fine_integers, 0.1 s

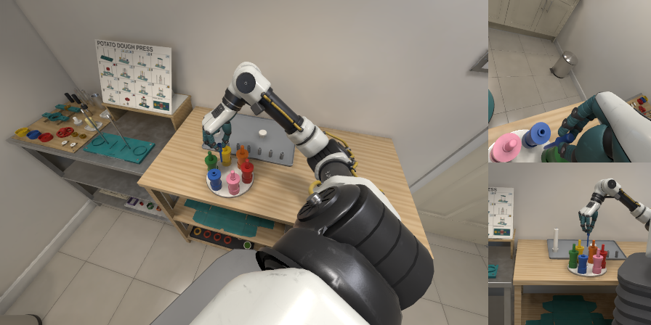R 410 -299 222, 0 0 -100, 33 94 0, 6, tips 15 35 124, 24 54 126, 6 57 125, -10 43 56, -22 42 51. Base. Head -44 50. Camera 52 -59 648, 45 -45 -77, -70 -72 1
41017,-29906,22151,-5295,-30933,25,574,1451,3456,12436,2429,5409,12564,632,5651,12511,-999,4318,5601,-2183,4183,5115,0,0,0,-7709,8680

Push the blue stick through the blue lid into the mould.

41456,-26887,20899,-5430,-30902,15,0,1585,4625,12100,2240,4722,12299,604,5116,12245,-1011,4344,5591,-2111,4099,5180,3,31,1,-7700,8675
